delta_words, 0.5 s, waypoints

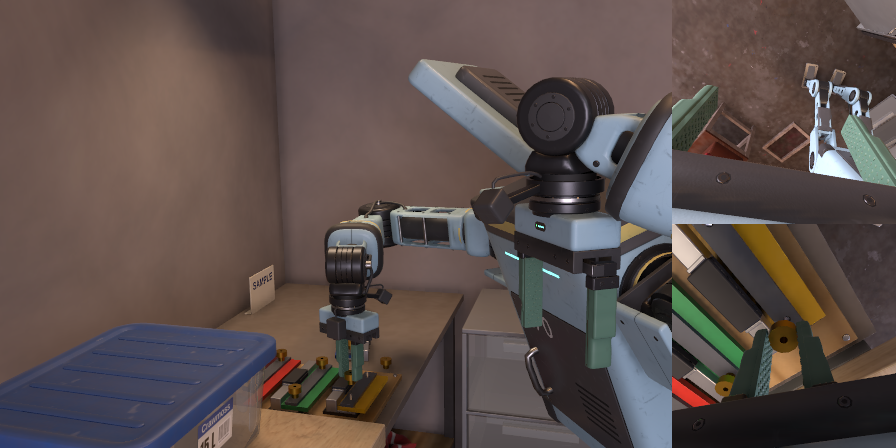R 11 502 1225, 1 100 0, 73 0 -68, 23. L 212 226 632, 1 100 -1, -21 1 98, 110. Base. Camera 589, -1 17 98, 100 3 0

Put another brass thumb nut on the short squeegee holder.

R left 2 down 7 near 4 ccw 1 close 23 L right 1 up 1 away 1
